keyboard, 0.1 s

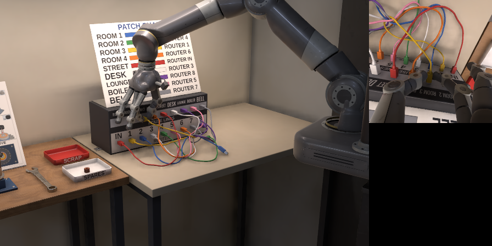R -142 471 1619, -7 99 10, -71 2 -70, 11, tips 0 -19 175, 30 95 176, 0 15 178, -30 95 176. Base. Camera 604, 0 29 96, 100 0 0

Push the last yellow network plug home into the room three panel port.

> d2 f1 s4 e1 j1 z3
